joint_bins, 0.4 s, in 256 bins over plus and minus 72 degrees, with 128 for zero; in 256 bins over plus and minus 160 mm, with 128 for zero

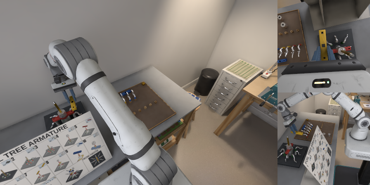R joints -11 45 76 7 81 16, 610 135 209, -39 5 -92, 13 99 0, 21. Torso joints 529. Base. Camera -10 104 781, 57 -39 -72, -57 -82 0

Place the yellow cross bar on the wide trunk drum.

122 143 90 127 151 129 37 128 128 128 128
